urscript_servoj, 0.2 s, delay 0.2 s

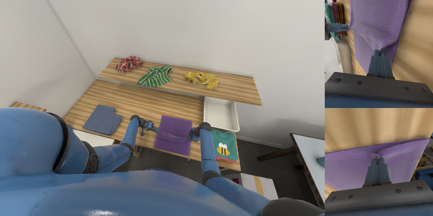R joints -5 7 77 17 -88 -90, 455 -119 828, -8 29 -96, -100 -8 6, 4. L joints 16 12 56 51 -87 -31, 461 146 828, 3 -80 -60, 5 60 -80, 3. Torso joints 801. Base. Camera 99 17 1716, 56 14 -82, 24 -97 0
servoj([-0.0828, 0.1256, 1.3437, 0.2963, -1.5279, -1.5772]) # right
rq_move(244) # right
servoj([0.2841, 0.2053, 0.9729, 0.8904, -1.5192, -0.5344]) # left
rq_move(247) # left
set_torso([0.801])
set_base([0.000, 0.000, 0.0000])

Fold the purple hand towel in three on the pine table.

servoj([-0.1007, 0.1516, 1.2833, 0.2594, -1.4823, -1.5377]) # right
rq_move(242) # right
servoj([0.2710, 0.3001, 0.7883, 0.8910, -1.4665, -0.5479]) # left
rq_move(244) # left
